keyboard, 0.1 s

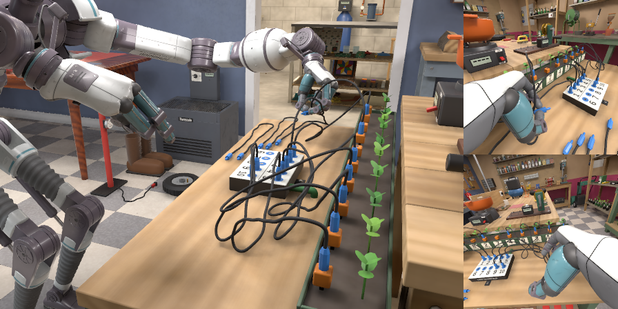R -148 213 662, 39 76 52, 81 -1 -59, 50, tips 21 9 154, 21 106 155, 9 55 93. L 216 315 1105, -34 86 -37, -62 9 78, 0, tips 24 -43 133, 27 -69 136, 8 -55 79. Base. Camera 409, 0 37 93, 100 0 0

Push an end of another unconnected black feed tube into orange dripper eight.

R> x1 L> d5 r5 s3 i1 e1 l4
